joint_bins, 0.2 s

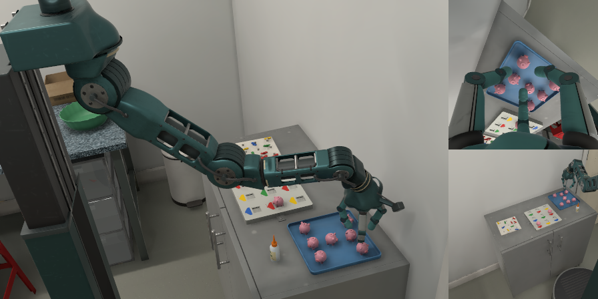R joints 16 43 55 18 -62 152, 652 -128 84, -1 1 -100, -99 -15 0, 47, tips 0 -32 153, 27 16 153, -27 16 153. Torso joints 706. Base. Camera 251 -992 943, 7 84 -53, 98 -15 -11

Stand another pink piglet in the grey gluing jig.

129 132 115 124 139 134 80 128 128 128 128 128 128 128 128 128 128 128 128 128
